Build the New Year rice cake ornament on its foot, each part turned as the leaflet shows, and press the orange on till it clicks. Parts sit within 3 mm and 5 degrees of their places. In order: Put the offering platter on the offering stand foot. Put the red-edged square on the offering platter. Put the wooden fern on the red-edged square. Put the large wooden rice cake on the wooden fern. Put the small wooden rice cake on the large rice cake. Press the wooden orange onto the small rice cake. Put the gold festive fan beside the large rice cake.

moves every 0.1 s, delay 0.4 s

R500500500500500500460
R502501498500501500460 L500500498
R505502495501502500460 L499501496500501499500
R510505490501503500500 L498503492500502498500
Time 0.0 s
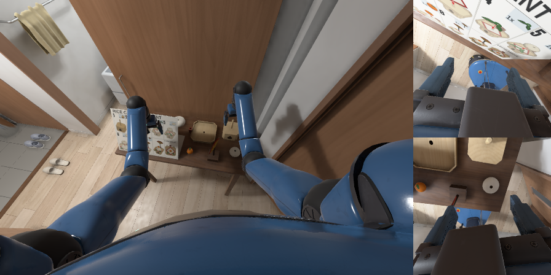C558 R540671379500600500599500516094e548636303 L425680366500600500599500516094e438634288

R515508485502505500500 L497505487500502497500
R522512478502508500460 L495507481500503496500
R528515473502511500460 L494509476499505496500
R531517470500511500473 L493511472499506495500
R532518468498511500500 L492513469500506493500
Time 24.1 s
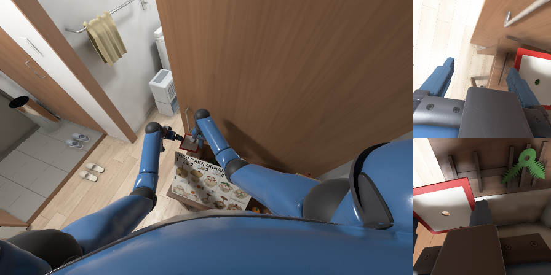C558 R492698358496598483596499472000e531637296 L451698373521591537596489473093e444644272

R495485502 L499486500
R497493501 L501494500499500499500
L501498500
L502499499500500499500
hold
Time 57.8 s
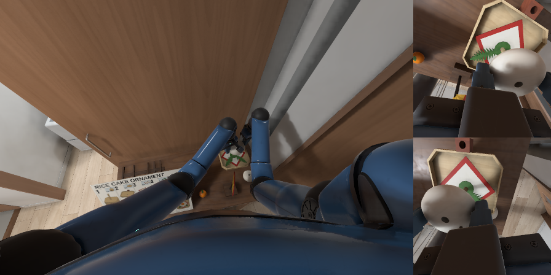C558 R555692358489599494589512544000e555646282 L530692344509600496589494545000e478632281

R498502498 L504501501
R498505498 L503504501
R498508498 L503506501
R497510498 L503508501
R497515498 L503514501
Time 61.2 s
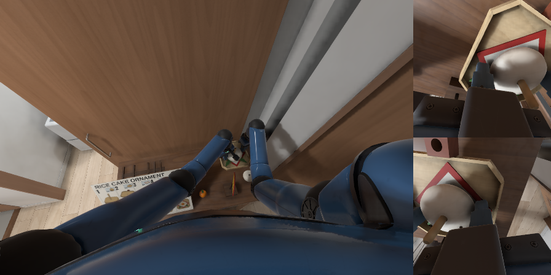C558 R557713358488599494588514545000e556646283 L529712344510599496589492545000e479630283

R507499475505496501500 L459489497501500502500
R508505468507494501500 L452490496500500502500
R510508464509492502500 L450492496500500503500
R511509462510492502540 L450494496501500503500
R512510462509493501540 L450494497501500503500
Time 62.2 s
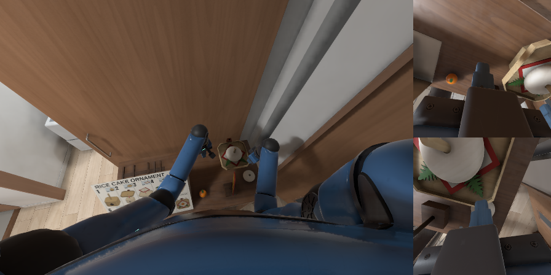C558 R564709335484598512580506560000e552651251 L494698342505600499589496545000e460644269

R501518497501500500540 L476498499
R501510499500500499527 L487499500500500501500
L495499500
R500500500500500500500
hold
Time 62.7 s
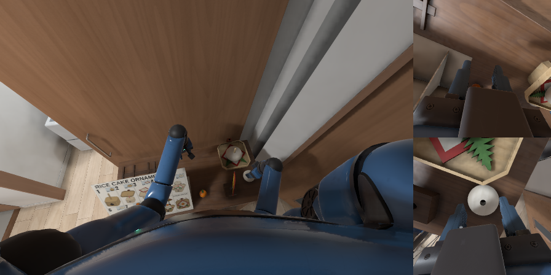C558 R568722324482596520575500566066e548650240 L470695340501600500589499545040e452647262

hold
R500506500
R499513500
R499520500499500500500
R500523500
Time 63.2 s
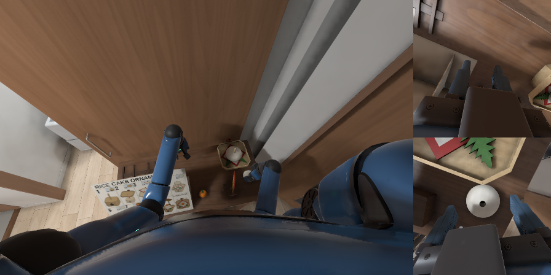C558 R568724324483596520575500566093e548650240 L466695340500600500589500545040e451647262

R500519500
R500512500
R500505500
R500501500
hold
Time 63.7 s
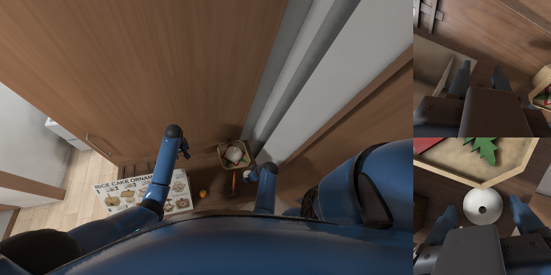C558 R567734324483597519575500566093e549651243 L466695340500600500589500545040e451647262

R500500500500500500495
hold
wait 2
R500499500500500500495
R500499500500500500495
R500500499500500500495
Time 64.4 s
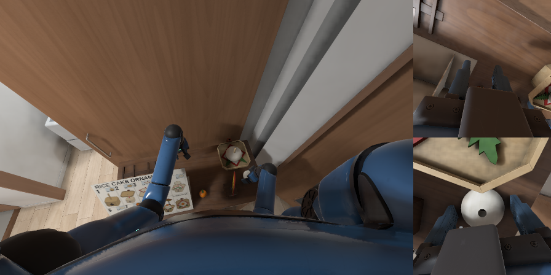C558 R567736324483597519575500566093e549651244 L466695340500600500589500545040e451647262

R500500499500500500495
R500500500500500500495
R500500500500500500495
R500500500500500500495
R500499500500500500495
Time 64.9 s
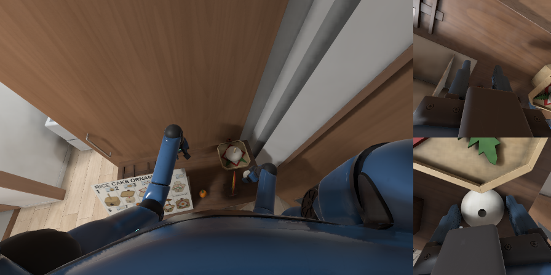C558 R567736324483597519575500566081e549651244 L466695340500600500589500545040e451647262

hold
R500500500500500500495
hold
hold
R500493500
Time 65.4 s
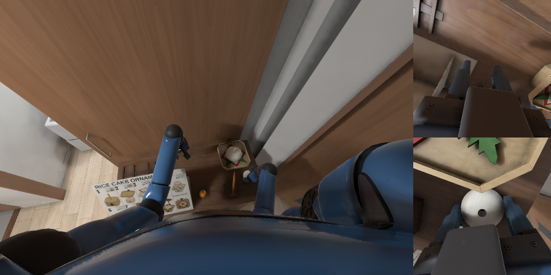C558 R567736324483597519575500566072e549651244 L466695340500600500589500545040e451647262

R500485500
R500473500
R499461500
R498453501
R497450503
R491451510
R484455518
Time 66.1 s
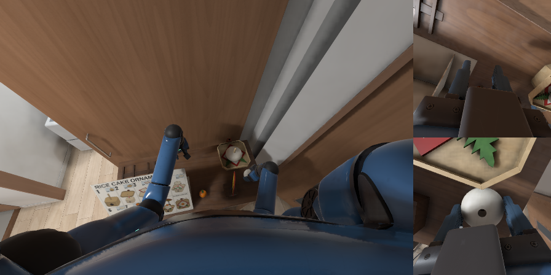C558 R567729324483597519575500566072e548651242 L466695340500600500589500545040e451647262

R478462525 L500500500
R473469531
R469474535
R468479536
R471487533
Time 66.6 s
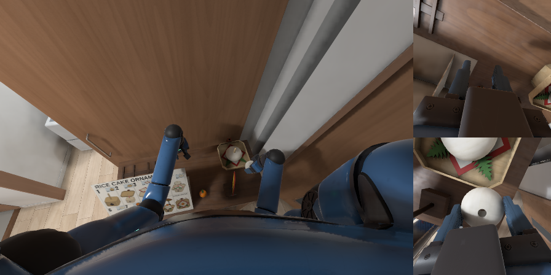C558 R565705328483597519575500566072e549651242 L466695340500600500589500545040e451647262

R475494528
R484502518
R492507508
R498506502
hold
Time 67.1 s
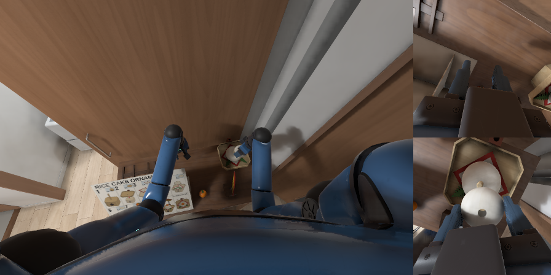C558 R549691345483597519575500566072e553651258 L466695340500600500589500545040e451647262

hold
hold
R500503500
R500506500
R500508500
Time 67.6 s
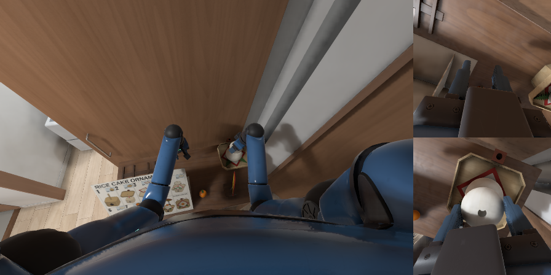C558 R543692352483597519575500566072e553651262 L466695340500600500589500545040e451647262

R500509500
R500514499
R500519499
R500518499
R500515499
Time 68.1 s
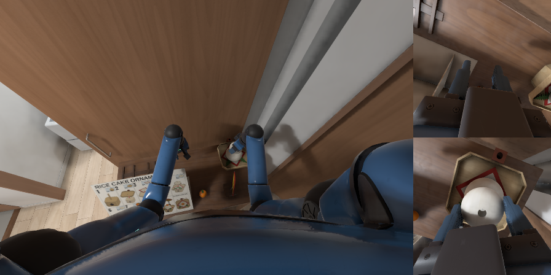C558 R543695352483597519575501566072e553651262 L466695340500600500589500545040e451647262

R500511499
R500507499500500500517
R500504499
hold
hold
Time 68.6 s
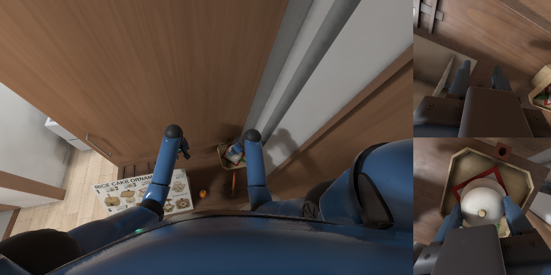C558 R543704352483597519575500566072e553651261 L466695340500600500589500545040e451647262

hold
hold
hold
hold
R500493500
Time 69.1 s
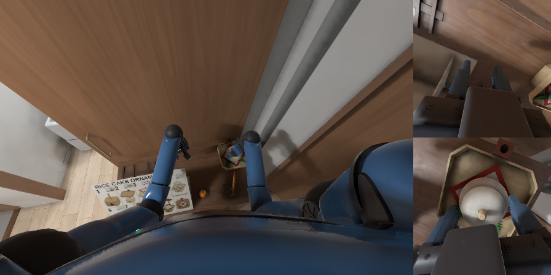C558 R543706352483597519575500566089e553651261 L466695340500600500589500545040e451647262

R500486500
R499475499500499500500
R498466498500498499500
R493465492500497498500
R487471485499494498495
R480486477499490497500
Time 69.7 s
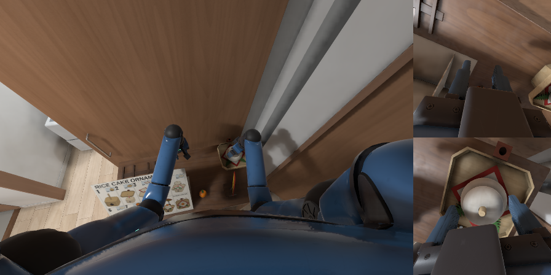C558 R543701352483597519575500566089e553651261 L466695340500600500589500545040e451647262

R475502470499487495500
R472515466498486495500
R471522466498486495500
R472525466498486495495
R472525467498486496500
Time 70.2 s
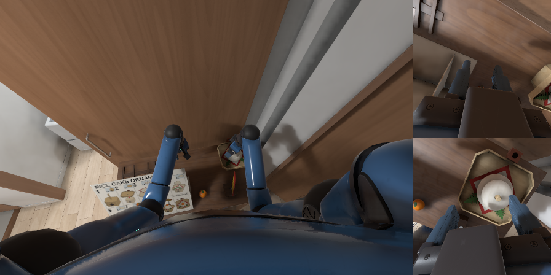C558 R537688345485597517568498573089e552651258 L466695340500600500589500545040e451647262

R471526466498485497495
R472526466498485496500
R472525466497486496495
R471525467497486497500
R471526467497486497495
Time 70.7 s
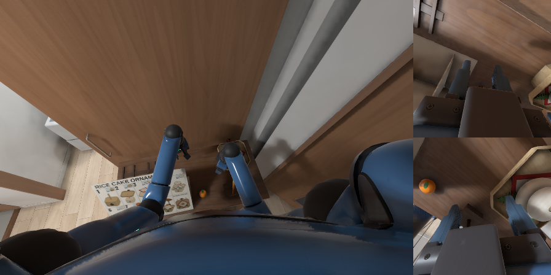C558 R520701325492599510543494590074e555651247 L466695340500600500589500545040e451647262

R473525468497486497500
R476521472497488498500
R480517478497490499500
R486511485498493499500
R492506491499496500500
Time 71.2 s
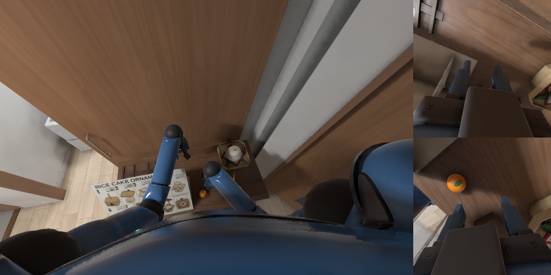C558 R504715306498600504516496599064e560651245 L466695340500600500589500545040e451647262

R497503496
hold
R500500499499500500500
hold
hold
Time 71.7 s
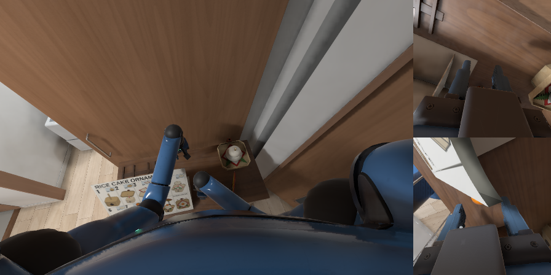C558 R496722297500600501501499600064e559651248 L466695340500600500589500545040e451647262

R499503500
R499508500
R499516499500501500500
R499521499
R499521499
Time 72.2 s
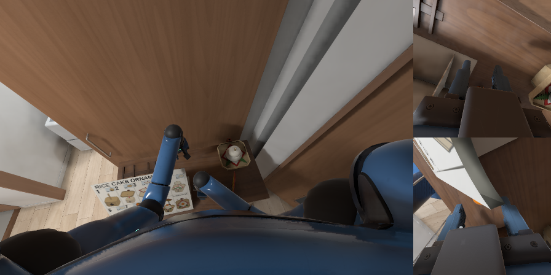C558 R496722297500600500501500600064e559651248 L466695340500600500589500545040e451647262

R499517500
R500512500
R500508500
R500504500
hold
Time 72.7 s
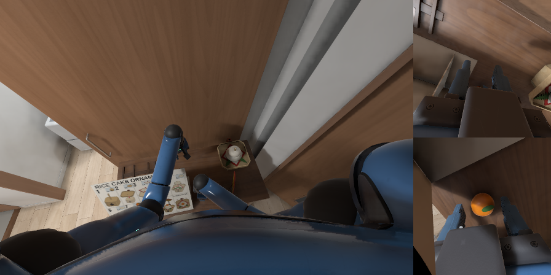C558 R496732296500600500502500600064e557651250 L466695340500600500589500545040e451647262

hold
R500500500499500500460
R500500500499500500460
R500499500500500500460
hold
R500500499500500500460
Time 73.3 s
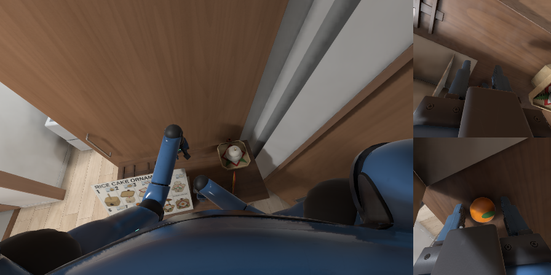C558 R496735296500600500502500600064e556651250 L466695340500600500589500545040e451647262

R500500500500500500460
R500500500500500500490
R500500500500500500490
R500500500500500500490
hold
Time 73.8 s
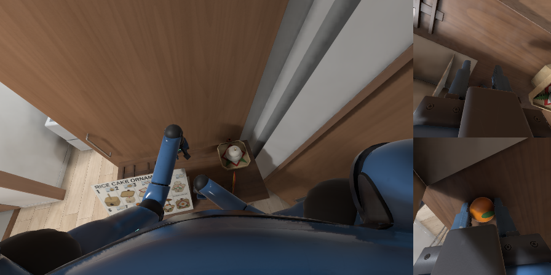C558 R496735296500600499502501600041e556651250 L466695340500600500589500545040e451647262

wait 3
R500494500
R501486501500501500500
R504477504500504500500
R508470508500507500500
R513469514500512500500
R516472519500516500500
R518477521500518499500
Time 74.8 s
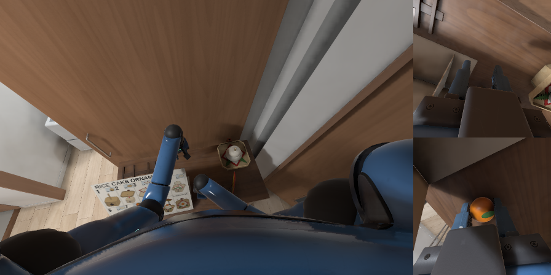C558 R496732297500600500503500600040e557651250 L466695340500600500589500545040e451647262

R519482522500518499500
R519484522500518499500
R518485522500518499500
R518486522500518500500
R518485522501518500500
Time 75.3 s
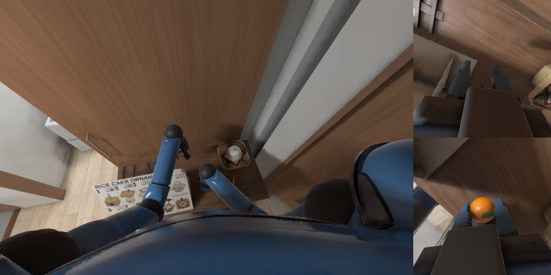C558 R503717305500600499527501596040e558651247 L466695340500600500589500545040e451647262

R519485521500518499500
R519485522500518499500
R518485522500518500500
R518486521500518500500
R519486522500518499500
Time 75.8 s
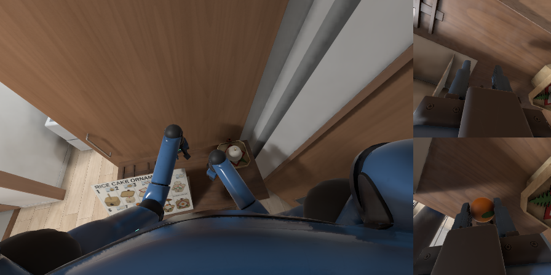C558 R513708317499600500559501581040e555651249 L466695340500600500589500545040e451647262

R519485522500518499500
R518485521500518500500
R518485521501518500500
R519485521501518499500
R519485522500518499500
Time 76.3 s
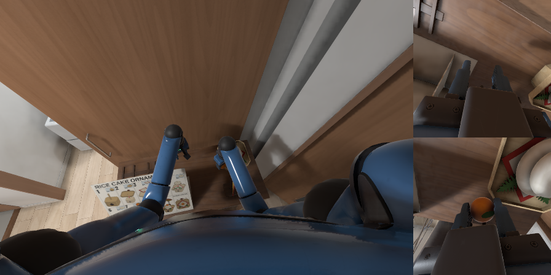C558 R524700329499600499583501556040e552651255 L466695340500600500589500545040e451647262

R518487522500518500500
R518489521500517500500
R517493519500516500500
R514498517500514500500
R509504511500509499500
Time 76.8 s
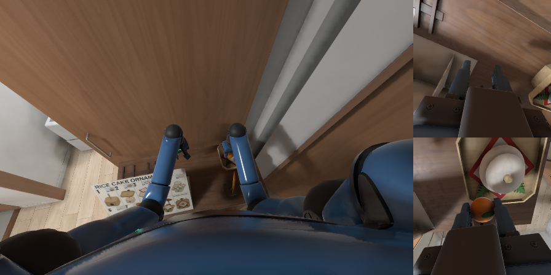C558 R534692342500600500597500524040e550651265 L466695340500600500589500545040e451647262

R505508505500505499500
R502506502
R500501500
hold
hold
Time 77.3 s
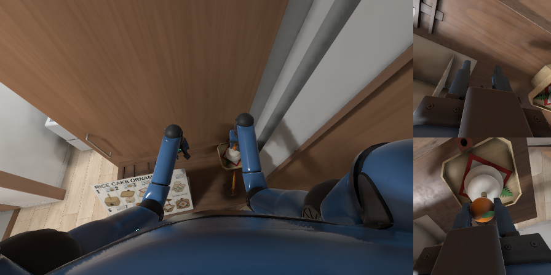C558 R542690351500600499600500496040e551649274 L466695340500600500589500545040e451647262

R500503500
R500507500
R501509500
R500509500
R500508500
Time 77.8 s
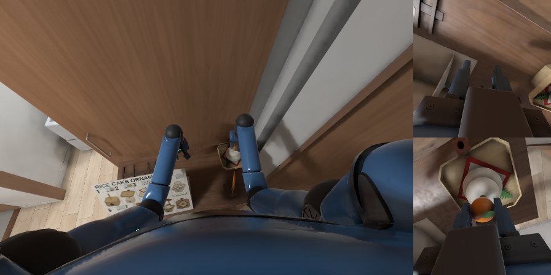C558 R543691352500600500600500495040e551649274 L466695340500600500589500545040e451647262

R500508499
R500507499
R499505500
R499506500
R500508499
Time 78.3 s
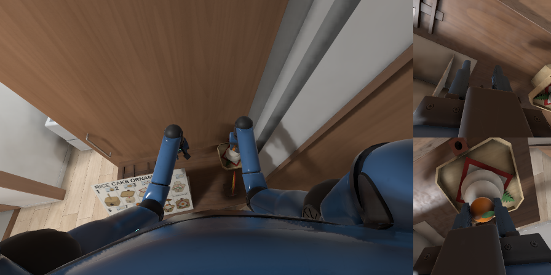C558 R543696352500600500600500495040e551649273 L466695340500600500589500545040e451647262

R500510499
R500511499
R499511499
hold
R499511499
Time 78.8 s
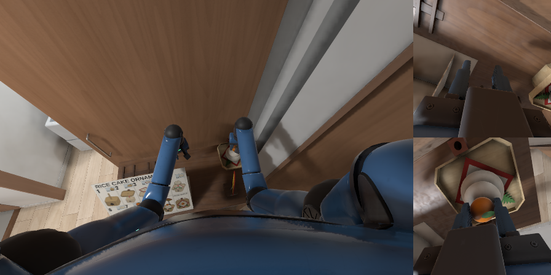C558 R543697353500600501600500495040e551649274 L466695340500600500589500545040e451647263

hold
R499508499
R499505499
R499502499
R499500499
R499499499
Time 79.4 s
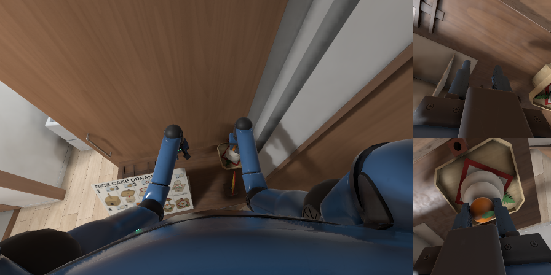C558 R543698353500600501600500494040e551649274 L466695340500600500589500545040e451647263

R499498499
hold
hold
R499498500500500501522
hold
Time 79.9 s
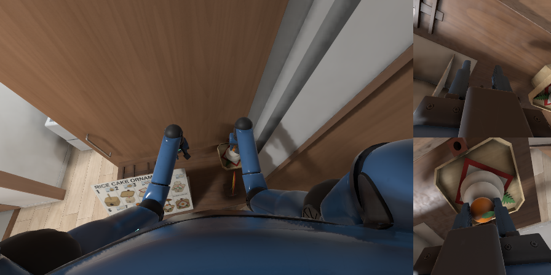C558 R543697352500600500600500495040e551649273 L466695340500600500589500545040e451647261

hold
hold
hold
hold
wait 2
R500494499
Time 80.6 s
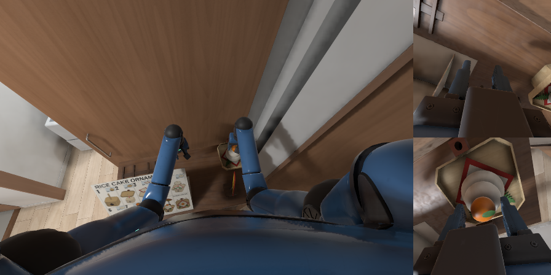C558 R543697352500600500600500495062e551649273 L466695340500600500589500545040e451647262

R500487499
R500482499
R500479497
R499482488503501499500
R497488478506501499474
R495493466508501499500
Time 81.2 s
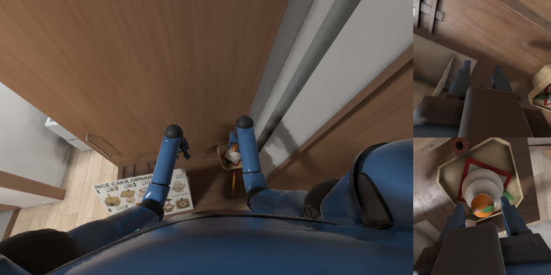C558 R543693352499600500600501495062e551649273 L466695340500600500589500545040e451647262

R494496457511502498500
R494499452512503498500
R494501451512503499500
R493502451512502499500
R494501452512502498500
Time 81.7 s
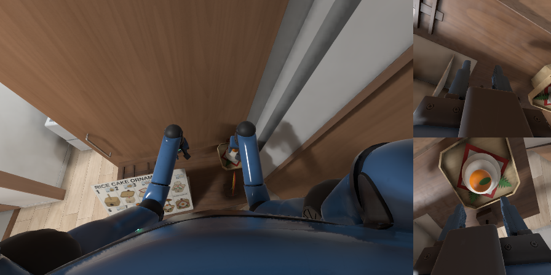C558 R542686342501600508600500493062e552651261 L466695339500600500589500545040e451647261

R494501455512502499500
R494501457511502500500
R496501463509501499500
R497501471507501499500
R496501476506501500500
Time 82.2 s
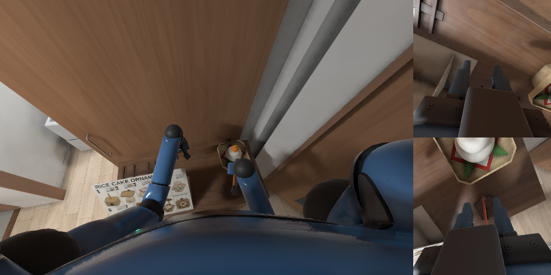C558 R538686313506594533599498488036e564646225 L466695340500600500589500545040e451647262

R497501482504501500500
R498500489503500500500
R499500494
hold
hold
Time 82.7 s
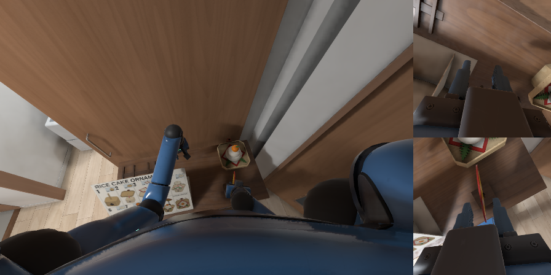C558 R535686296508588548599499485036e595635221 L466695340500600500589500545040e451647262

hold
R500505503
R501511507500501501500
R501519511
R502524513
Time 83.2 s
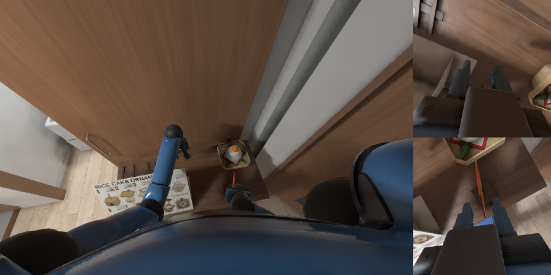C558 R535686294508587549599500485036e601633227 L466695340500600500589500545040e451647262

R502524514
R502522512
R501516509
R501510506
R501505503
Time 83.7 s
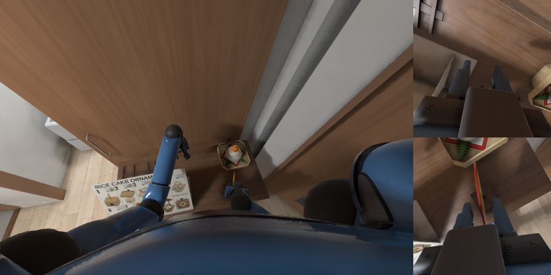C558 R536694298508587549599500484036e594635221 L466695340500600500589500545040e451647262

hold
hold
R500499500500500500464
hold
hold
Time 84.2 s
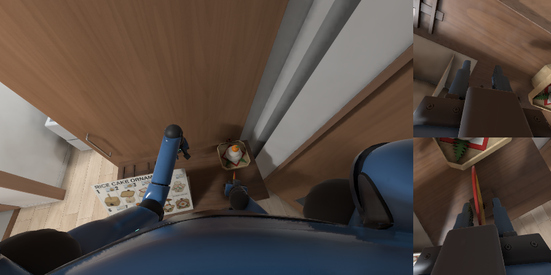C558 R537702302507587549599500484036e587637217 L466695340500600500589500545040e451647262

hold
hold
hold
hold
hold
hold
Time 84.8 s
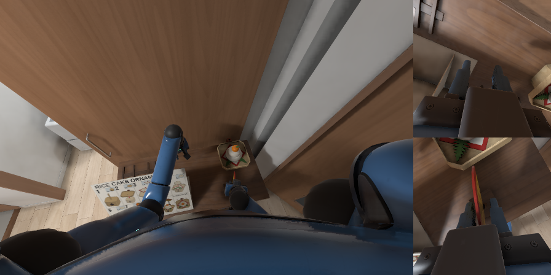C558 R537702303507587549599500484028e587637217 L466695340500600500589500545040e451647262

hold
R500494500
R499486500
R500478500
R499471501
R497466507500504500500
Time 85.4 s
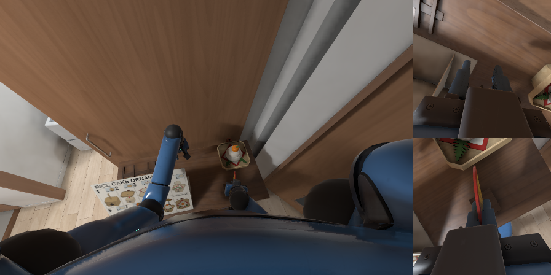C558 R537702303507587549599500484006e587637217 L466695340500600500589500545040e451647262

R493464516500508500500
R488470527500512500500
R484478535500516499500
R484485539500518499500
R486489539500519500500
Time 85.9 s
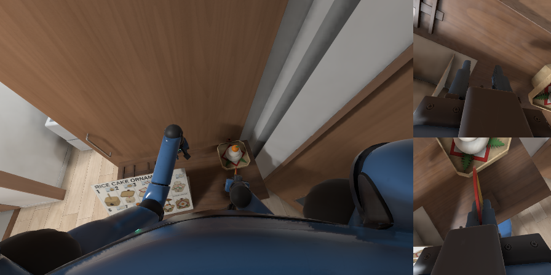C558 R536687305509587549598501481006e587637218 L466695340500600500589500545040e451647262

R489489539500518500500
R492489538500518500500
R495489538501518500500
R498489538501518500500
R501489538500518500500
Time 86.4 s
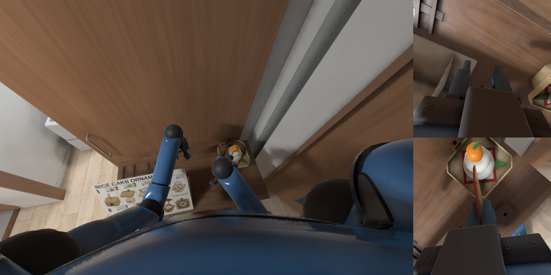C558 R528677324524587543587500451006e566649238 L466695340500600500589500545040e452647261

R504489538501518500500
R507489538502518501500
R509490537503518502500
R513490537503517502500
R516491537503517502500
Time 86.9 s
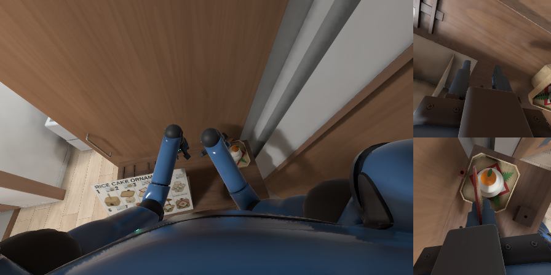C558 R527671346538587532565501424006e546651262 L466695340500600500589500545040e451647262

R516496535501517501500
R515502531499515499500
R512512522498511499500
R507520513497507499500
R503520506
